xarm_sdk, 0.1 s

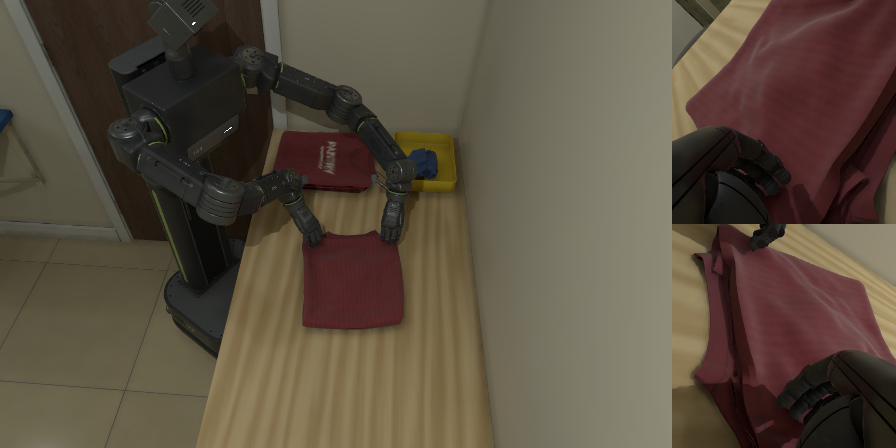R 423 51 43, -12 1 -99, 99 -7 -12, 52, tips 12 7 104, 18 71 106, 3 72 106, -10 71 102, -23 73 91. L 603 208 44, -5 12 -99, -38 91 13, 51, tips 12 -7 104, 17 -71 105, 3 -71 105, -10 -72 102, -23 -73 92. Base. Camera 1097 -700 1265, -39 52 -76, 79 61 1
right.set_servo_cartesian([422.8, 50.7, 43.3, -173.2, 0.1, 86.1])
right.set_gripper_position(545)
right.move_thumb(12.2, 7.2, 104.4)
right.move_index(17.9, 71.2, 105.6)
right.move_middle(3.0, 71.8, 105.7)
right.move_ring(-10.5, 71.4, 102.0)
right.move_little(-23.3, 73.0, 91.5)
left.set_servo_cartesian([603.3, 208.5, 43.7, 172.8, 0.0, -157.3])
left.set_gripper_position(539)
left.move_thumb(12.4, -7.4, 104.1)
left.move_index(17.3, -71.1, 104.9)
left.move_middle(3.4, -71.2, 105.0)
left.move_ring(-10.2, -71.7, 102.0)
left.move_little(-22.8, -73.1, 91.7)
base.move(0.0, 0.0, 0.0)

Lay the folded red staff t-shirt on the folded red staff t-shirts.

right.set_servo_cartesian([439.3, 47.2, 49.0, -179.1, 0.0, 86.7])
right.move_thumb(12.3, 7.0, 104.6)
right.move_index(17.6, 71.8, 104.9)
right.move_middle(3.0, 71.7, 105.7)
right.move_little(-23.7, 72.2, 91.8)
left.set_servo_cartesian([608.4, 195.4, 49.6, 179.0, 0.0, -157.3])
left.move_thumb(12.7, -7.0, 104.2)
left.move_index(17.5, -71.7, 104.8)
left.move_middle(3.4, -71.9, 104.8)
left.move_ring(-10.5, -71.7, 101.8)
